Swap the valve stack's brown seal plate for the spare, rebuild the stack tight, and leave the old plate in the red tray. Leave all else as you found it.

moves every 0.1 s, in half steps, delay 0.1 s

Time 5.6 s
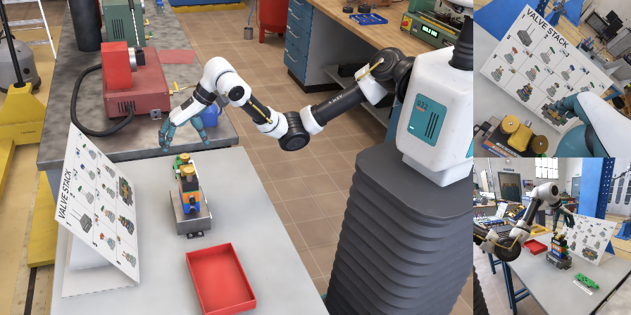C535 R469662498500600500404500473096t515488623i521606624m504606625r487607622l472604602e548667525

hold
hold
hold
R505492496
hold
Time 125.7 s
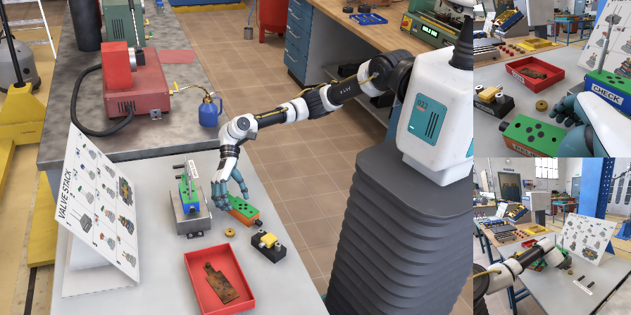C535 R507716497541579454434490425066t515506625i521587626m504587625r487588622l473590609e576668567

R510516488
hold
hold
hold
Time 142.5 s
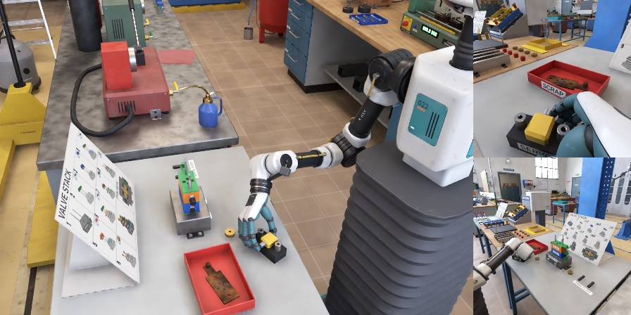C535 R526719461536578449426490433050t515515625i521585626m504575626r488577622l472576609e597691539

Rt500504500m500499500r500495500l500495500
Rt500505500m500500499r500495500l500495500
Rt500510498i500495500m500495498r500499500l500502500
Rt502531491i499484498m500488496r500496499
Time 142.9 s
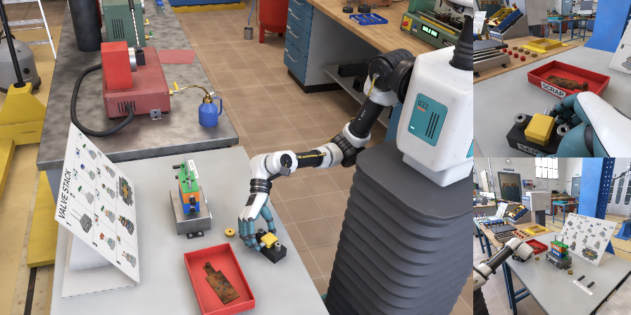C535 R526719461536578449426490433047t515518625i521584626m504575626r488574622l472571609e597691539

Rt505548479i499473495m500483494r500494499
Rt506551476i500474495m501481494r500491498
Rt506552475i500478495m501477493l500498500
R501496497i500477494m501476492l500497500
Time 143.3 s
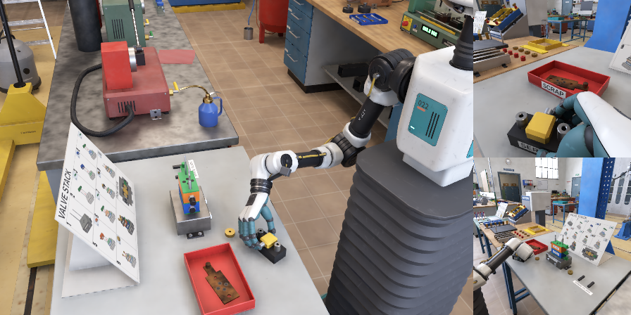C535 R526719461536578449427490433039t516522624i520577625m504575626r488574622l472575609e597691539

R501484497499498496500t505551474
R501470497496498495500
R499456498493496494500
R501446497493496494500
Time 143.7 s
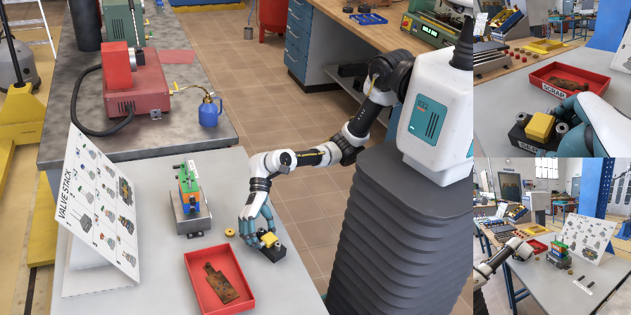C535 R526716461538577448427491432039t517522624i519577625m503574626r487573621l472572609e596690540

R500436500496496495500
R502430499
R502426499497500499500
R502428499
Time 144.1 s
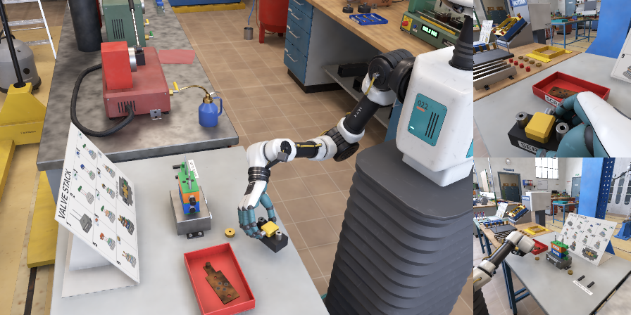C535 R526705461541575448428491431039t517522624i519577625m503574626r487573621l472572609e591688544

R499436498t503551474r501491498
R499446498
R501466497
hold
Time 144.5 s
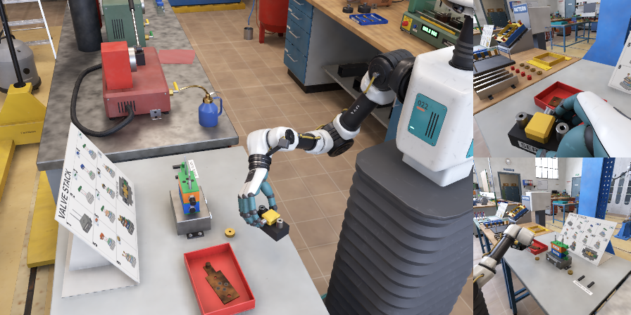C535 R526696461541575447428491431039t517522624i519577625m503574626r488573621l472572609e587686547

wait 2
R502494499
R500492500
R490484508
R477470517500502500500t502551474r500491498
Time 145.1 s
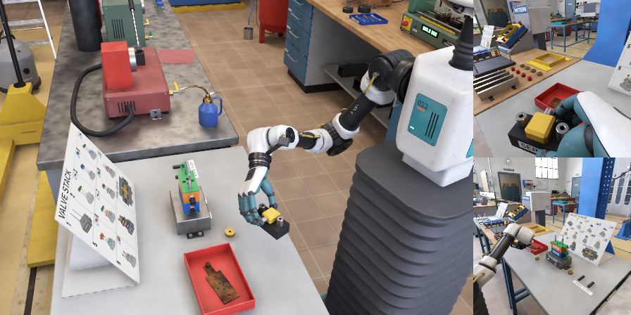C535 R526695461541574447428491431039t516522624i519577625m503574626r488573621l472572609e587686548

R455452534
R440438546498504501500
R430428557499506503500
R426424558499506503500
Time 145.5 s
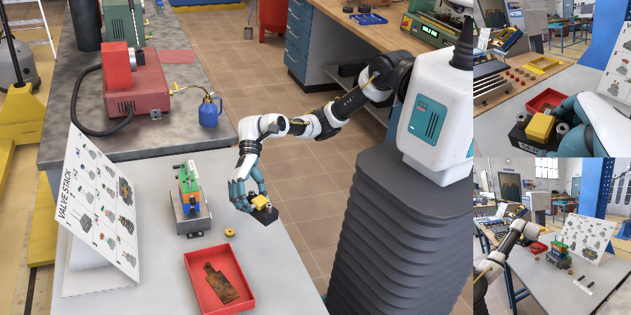C535 R515686469539575446426490433039t515521624i519576625m503575626r487573621l472572609e575674561

R424422559499506503500
R422420560498506501500
R422422560500506500500
R422424560500508500500
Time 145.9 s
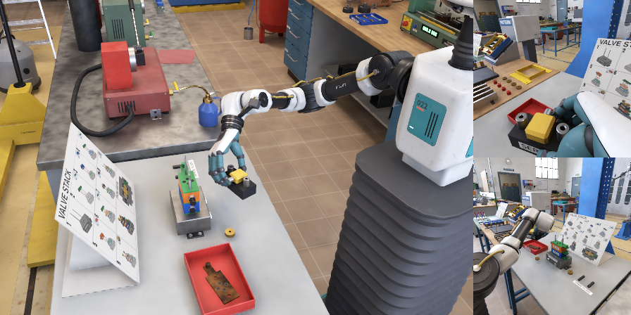C535 R501672481536575444424489436039t515521624i519576625m503575626r487573621l472572609e565656571

R419434556501514502500
R415448552499522503500
R417468540498532501500
R418482533500536500500
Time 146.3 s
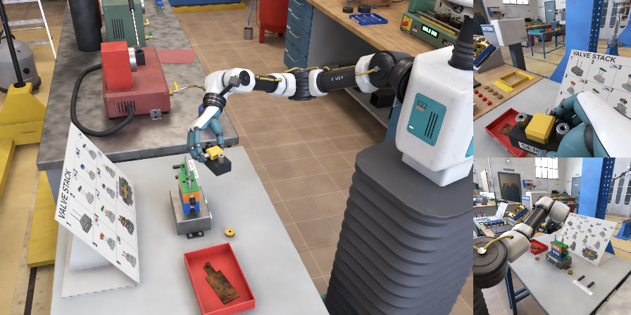C535 R484663490529575440417489446039t515521624i519576625m503575626r487573621l472572609e559650571

R425488528500538500500
R434494523500536500500
R454504515500526500500
R475516507500514500500
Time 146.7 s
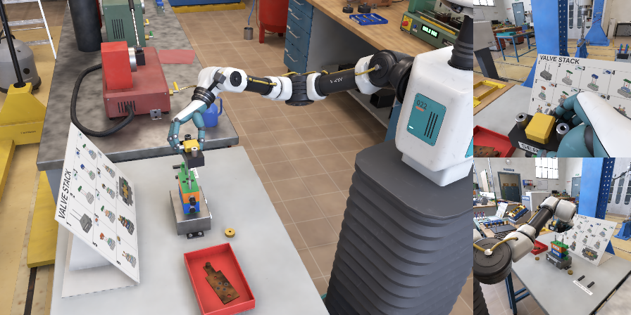C535 R470663495515575435407489466039t515521624i519576625m503575626r487573621l472572609e557654566

R493512503501506502500t502551474i502477495l499500500
hold
R504494499
Ri501478495l501500500
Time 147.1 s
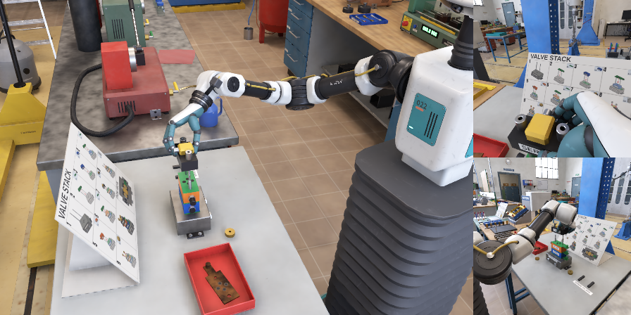C535 R469666496513575435406489468039t513521624i521576625m503575626r487575622l471572609e558655565

hold
R504494500499502498500
R504496500499506496500
R507498502498510494500
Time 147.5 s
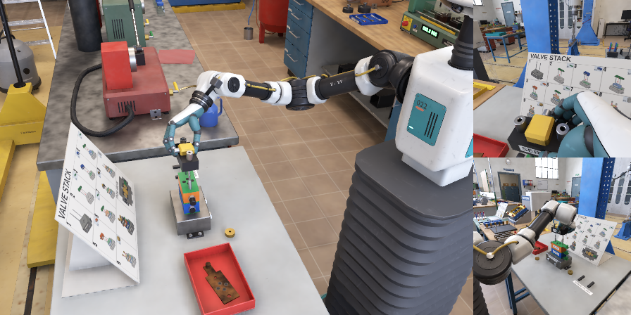C535 R469666496513575435405490469039t512521624i522575625m503575626r487575622l472572609e558656565

R506500500498510494500
R504502500t507552474i499480495l500499500
R504506499499502498500
R502504499
